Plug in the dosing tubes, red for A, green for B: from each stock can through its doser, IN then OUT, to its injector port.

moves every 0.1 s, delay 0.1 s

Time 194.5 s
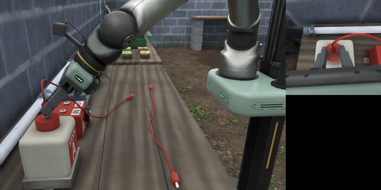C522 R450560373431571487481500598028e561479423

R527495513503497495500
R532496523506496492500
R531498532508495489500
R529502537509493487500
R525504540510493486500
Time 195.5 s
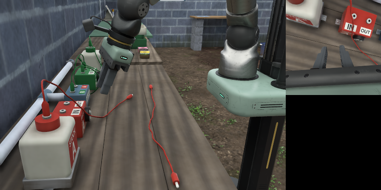C522 R475562409465594501457484589028e560458449

R512510545509493486500
R511510545509493486500
R511511545510493486500
R510512544510493486500e488504505
R509512544510493486500
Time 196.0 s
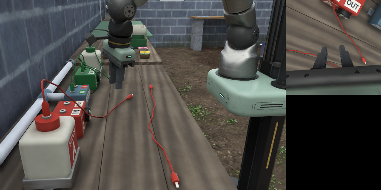C522 R482568437492598518439481577028e552457458

R508512544510493486500
R507513544510493486500
R507514544509493487500
R507514544509493487500
R506515545510493486500
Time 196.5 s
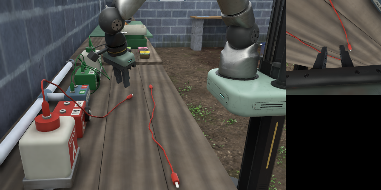C522 R485575459511593534426485566028e545461460

R505516544510493486500
R505517543510493487500
R504518542510493487500
R503521541510492486500
R503522534508493488500
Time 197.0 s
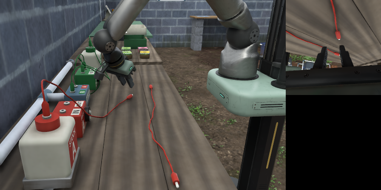C522 R487584483528579554415494552028e533470460

R502520523506495491500
R501514512504497495500
R500506504
R500501501
hold
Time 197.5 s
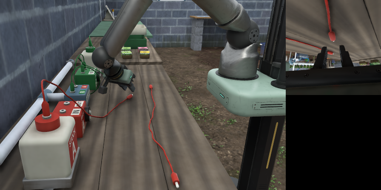C522 R487592492533571562411500546028e525480459

hold
R501511500500497500500
R501522500500494500500
R500521499
R500514499
R500507500
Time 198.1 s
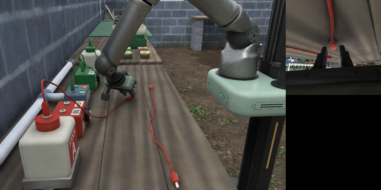C522 R487599492530571564409500542028e523484457

hold
R500501500500500500472
hold
hold
hold
hold
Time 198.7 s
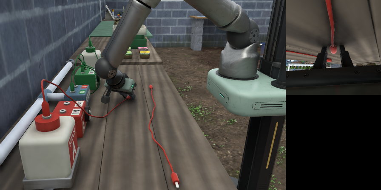C522 R487600492529571564409500542025e523485456

hold
hold
hold
R498487498495501503500
R495473494491501506500
R491466486487502508500
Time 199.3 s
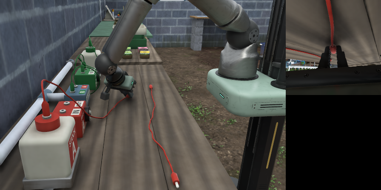C522 R487596491527575561409499542013e524482458

R486466478485503510500e523466516
R483469474485503510500e522472514
R482473471485502510500
R480477470485502510500
R479479468485502510500
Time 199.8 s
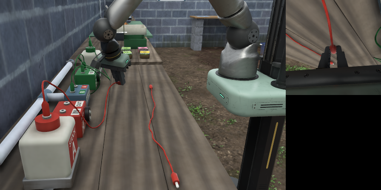C522 R477578476513594533412496547013e537464469

R479482467485502510500
R479484468484503510500
R479486468484503510500
R479488467485502510500
R479490466485502510500
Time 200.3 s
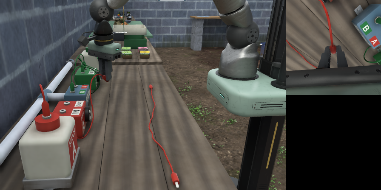C522 R467570459498600506415495552013e540460474

R479491467484502510500
R478493467484503510500
R478494467485503511500
R479496467485502511500
R480499467484502510500
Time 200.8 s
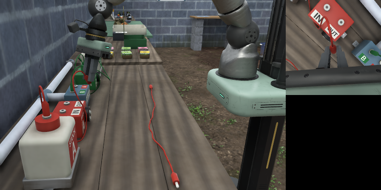C522 R456566440479595478418495558013e539459478

R479502467484502510500
R479505467485502510500
R480509468485502511500
R481514471485502510500
R486516480487502508500
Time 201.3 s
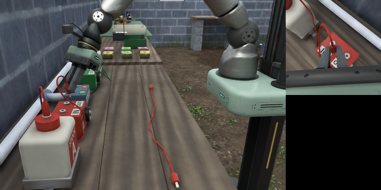C522 R444569420460577451422499562013e527468489

R492515489491501506500
R497509495
R499504498499500501500
hold
hold
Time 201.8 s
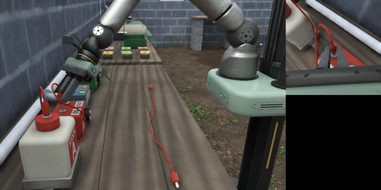C522 R442573417455571445423500563013e521476496

hold
hold
R501500500
hold
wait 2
R500504500
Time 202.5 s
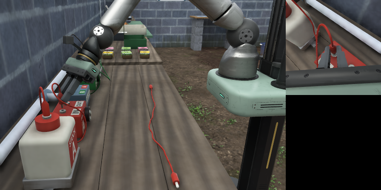C522 R442573417455571445423500563013e521476496

R500507500
R500509501
R501509501500500499500
R501510500
R502514500501500498500
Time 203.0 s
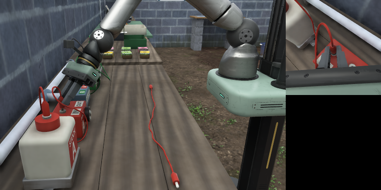C522 R442577417455571445423500563013e519478497

R503517501502500496500
R504519501502500495500
R505523501503500495500
R506523501503499495500
R506522502503499494500
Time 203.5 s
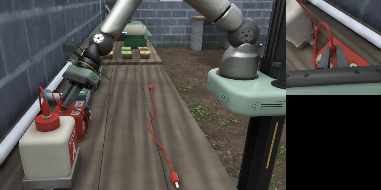C522 R442579417455571446423500564013e518479497

R506521501
R504514501502500497500
R502506500500500499500
R501501500500500499500
R500498499500499500500
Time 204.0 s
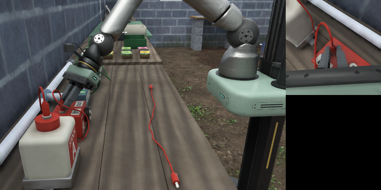C522 R442579417455571445423500564013e518480498

R500497499
hold
hold
R500497500499500501515
hold
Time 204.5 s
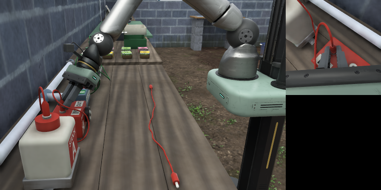C522 R442579417456571446422500563013e518479497

hold
hold
R503500502500501499500
R508497507499502497500
R514496510498505495500
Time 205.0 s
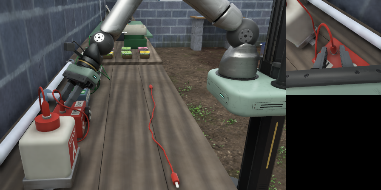C522 R443578418455571445423501564028e519478499

R519495512498508492500
R523494508497510489500
R526495504496512488500
R526497500496512487500
R526498496496512486500
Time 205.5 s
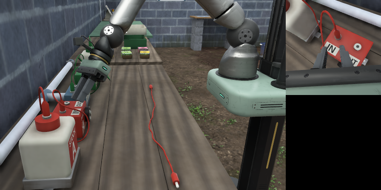C522 R453575422459575449435516575028e526470498

R526499492496513486500
R525499490496513487500
R524499488496512487500
R523500487496512487500
R523501485496513487500
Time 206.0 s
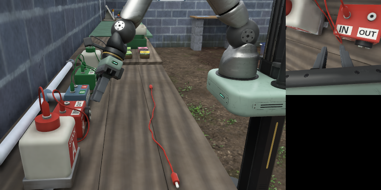C522 R469574418468582452465537586028e536460485

R522502484496513486500e513493472
R521502483496512486500e512495474
R520502483496512487500e511497478
R520503483496513487500e509498481
R521503482496513487500
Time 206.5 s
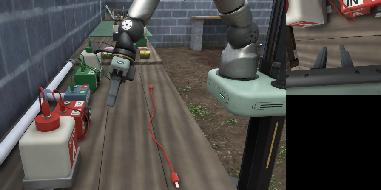C522 R481575409478585453498548588028e543458472

R520503482496512487500
R519503481496512487500
R518503480496512487500
R518503481496513487500
R518504481496513486500
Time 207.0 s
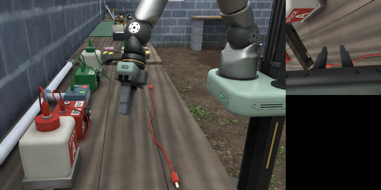C522 R492577399488586451532550580028e546458464

R519505480495512487500
R518505480495512487500
R517504481496513487500
R517505480496513487500
R517505479496512487500
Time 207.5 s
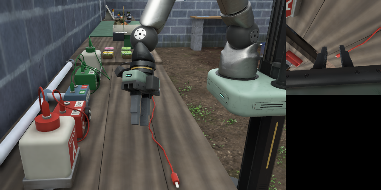C522 R503580388498584446563543565028e545461459

R516506480496512487500
R517506480495512487500
R517506479495513487500
R515507480496513487500
R515508479496512487500
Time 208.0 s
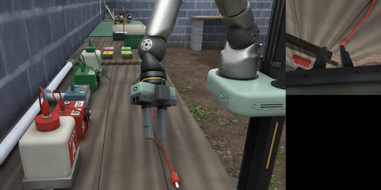C522 R511583378504580440584530546028e543464456

R515509480495512487500
R515510481495513487500
R514512481496513487500
R511513484496511488500e491514491
R507512490497508491500e493512492
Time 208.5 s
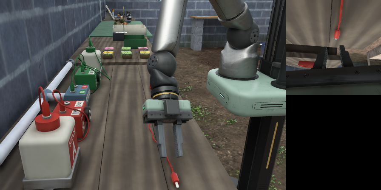C522 R521589366509573432598507520028e536472452

R503508496498505495500e494508497
R500504499
hold
R500500500500500500500
hold
R500506500500501500500
